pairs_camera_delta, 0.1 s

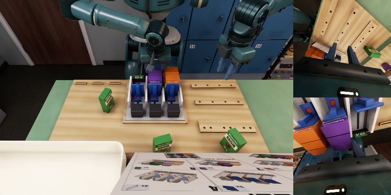R 35 -120 733, 1 41 91, -100 0 2, 55. L 275 -89 601, 2 64 77, 31 73 -61, 34. Base. Camera 1447, -1 -65 -76

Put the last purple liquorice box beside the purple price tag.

R: position x=+0 y=+1 z=+1 grip=+10 | L: position x=+1 y=+11 z=-6 rotation rx=-0.3 ry=-1.0 rz=+0.9 grip=+33 | base forward=+0 left=+0 turn_left=+0.0
